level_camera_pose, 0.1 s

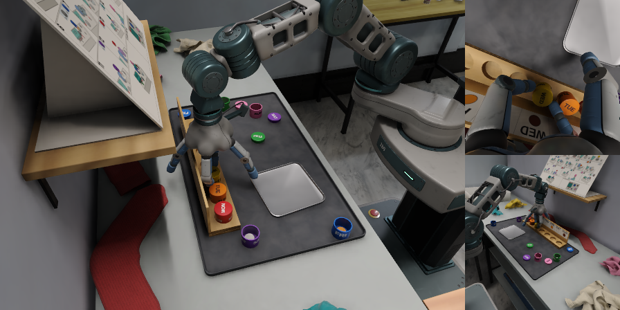R -55 593 574, 0 100 0, -11 0 -99, 43, tips 0 -31 157, 100 0 155, 0 31 157, -100 0 155. Base. Camera 650, -1 69 73, 100 1 0
R486648393500600500489500401043t500500500i500500500m500500500r500500500 B500500500

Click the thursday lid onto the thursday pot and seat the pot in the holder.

R486643393500600500489500401044i503500499m500501500r498500498
